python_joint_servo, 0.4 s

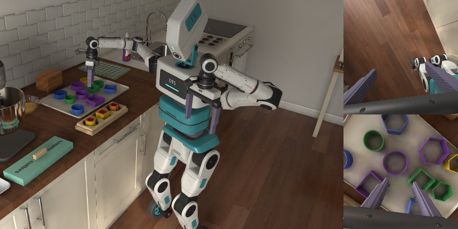R joints 84 110 -75 102 92 -94 34, 269 -607 95, 6 -4 -100, -66 -75 -1, 63. L joints 165 65 -127 105 -54 115 -142, 320 361 310, 0 0 -100, 0 -100 0, 128. Torso joints 380. Base. Camera 1234 1130 1017, -61 -62 -50, -74 66 8
right.servo_j([1.460, 1.925, -1.315, 1.789, 1.608, -1.647, 0.587])
right.gripper.move(0.063)
left.servo_j([2.876, 1.129, -2.212, 1.833, -0.936, 1.999, -2.471])
left.gripper.move(0.128)
torso.move(0.380)
base.move(0.000, 0.000, 0.000)

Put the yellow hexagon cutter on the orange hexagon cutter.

right.servo_j([1.426, 1.877, -1.297, 1.404, 1.586, -1.679, 0.088])
